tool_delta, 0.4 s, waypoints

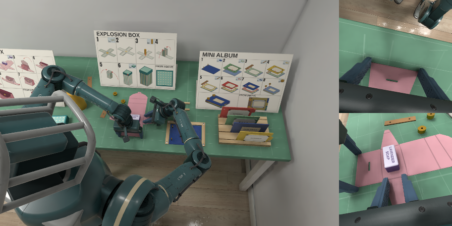R -148 1040 608, -75 66 9, 11 0 99, 26. L -221 1044 517, 0 100 0, -100 0 10, 99. Base. Camera 1056, -2 85 52, 100 3 0

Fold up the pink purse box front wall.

R496499502500499500500 L494501479499500500497 B500500500
